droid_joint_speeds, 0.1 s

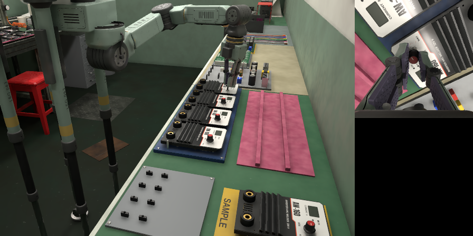R joints -78 103 81 108 73 97 -89, 641 179 878, -6 0 -100, -84 53 5, 15. Torso joints 579. Base. Camera 735 -927 1264, -24 86 -45, 96 26 0

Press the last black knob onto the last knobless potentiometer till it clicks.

[0.16, 0.02, 0.10, -0.21, -0.10, 0.16, 0.06, 0.94, 0.000, 0.000, 0.000, 0.00]
